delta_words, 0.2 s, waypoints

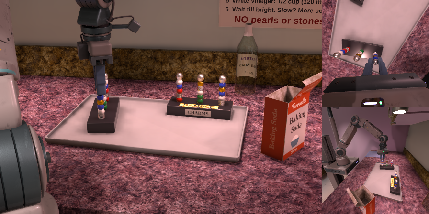R -149 382 1036, 0 100 0, 28 0 -96, 16. Base. Camera 494, 0 39 92, 100 1 0

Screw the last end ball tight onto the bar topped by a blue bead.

R down 4 cw 28 close 6 B500500500
